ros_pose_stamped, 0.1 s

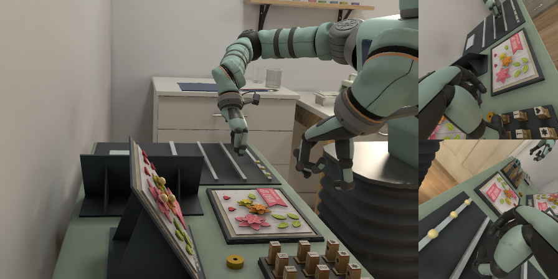R 414 -82 840, 1 4 -100, 0 100 4, 12, tips 14 22 90, 15 57 92, 5 37 63. L 398 360 935, 0 0 -100, -47 88 0, 25, tips 13 -13 91, 13 -65 92, 6 -36 63. Base. Camera 658 920 1152, -17 -95 -26, -99 16 5
right_pose: {position: {x: 0.4138, y: -0.0822, z: 0.8405}, orientation: {x: 0.000, y: 1.000, z: 0.018, w: 0.004}}
right_gripper: {position: 0.0123}
right_thumb: {thumb_x: 0.0140, thumb_y: 0.0220, thumb_z: 0.0904}
right_index: {index_x: 0.0146, index_y: 0.0570, index_z: 0.0916}
right_middle: {middle_x: 0.0050, middle_y: 0.0367, middle_z: 0.0626}
left_pose: {position: {x: 0.3976, y: 0.3596, z: 0.9349}, orientation: {x: -0.245, y: 0.970, z: -0.001, w: 0.001}}
left_gripper: {position: 0.0255}
left_thumb: {thumb_x: 0.0130, thumb_y: -0.0127, thumb_z: 0.0909}
left_index: {index_x: 0.0133, index_y: -0.0654, index_z: 0.0916}
left_middle: {middle_x: 0.0056, middle_y: -0.0361, middle_z: 0.0625}
base: {forward: 0.0000, left: 0.0000, turn_left: 0.000}

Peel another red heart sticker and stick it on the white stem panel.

right_pose: {position: {x: 0.3978, y: -0.1352, z: 0.8393}, orientation: {x: 0.000, y: 1.000, z: 0.010, w: -0.002}}
right_gripper: {position: 0.0125}
right_thumb: {thumb_x: 0.0140, thumb_y: 0.0216, thumb_z: 0.0908}
right_index: {index_x: 0.0146, index_y: 0.0570, index_z: 0.0917}
right_middle: {middle_x: 0.0047, middle_y: 0.0369, middle_z: 0.0628}
left_pose: {position: {x: 0.3976, y: 0.3595, z: 0.9349}, orientation: {x: -0.245, y: 0.970, z: 0.000, w: 0.001}}
left_gripper: {position: 0.0256}
left_thumb: {thumb_x: 0.0129, thumb_y: -0.0127, thumb_z: 0.0909}
left_index: {index_x: 0.0133, index_y: -0.0654, index_z: 0.0915}
left_middle: {middle_x: 0.0056, middle_y: -0.0361, middle_z: 0.0626}
base: {forward: -0.0001, left: -0.0001, turn_left: 0.000}
